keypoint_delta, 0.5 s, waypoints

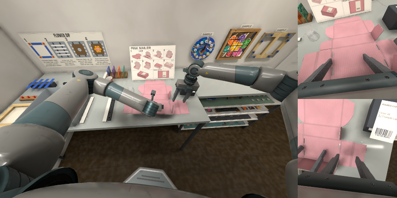R 215 536 470, -13 99 1, 99 13 -3, 66. L 15 592 463, 3 75 66, 100 0 -4, 127. Base. Camera 1412, 0 74 67, 100 0 0

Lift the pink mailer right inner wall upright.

R548538495515508500516496500 L500508500506503496497503498 B500500500
